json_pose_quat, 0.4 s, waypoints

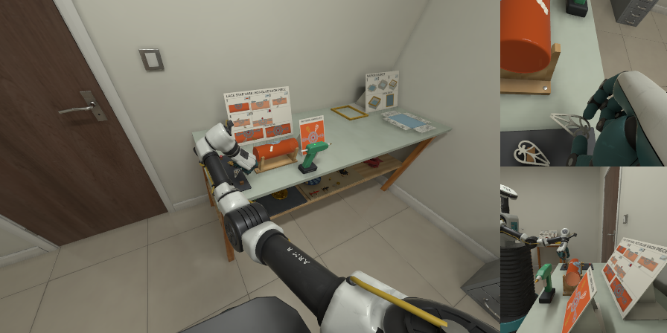R 629 -207 84, 24 2 -97, -40 -91 -12, 12, tips 17 27 107, 18 64 108, 7 44 68, -10 41 61, -21 40 55. Base. Camera 123 -32 594, 68 -27 -68, -34 -94 3
{"arm": {"position": [0.629, -0.207, 0.084], "rotation": [0.037, -0.970, 0.209, -0.117], "gripper": 0.012, "thumb": [0.017, 0.027, 0.107], "index": [0.018, 0.064, 0.108], "middle": [0.007, 0.044, 0.068], "ring": [-0.010, 0.041, 0.061], "little": [-0.021, 0.040, 0.055]}, "base": [0.000, 0.000, 0.000]}

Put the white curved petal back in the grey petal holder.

{"arm": {"position": [0.602, -0.184, 0.033], "rotation": [0.025, -0.972, 0.226, -0.061], "gripper": 0.010, "thumb": [0.018, 0.028, 0.106], "index": [0.018, 0.061, 0.107], "middle": [0.007, 0.044, 0.069]}}
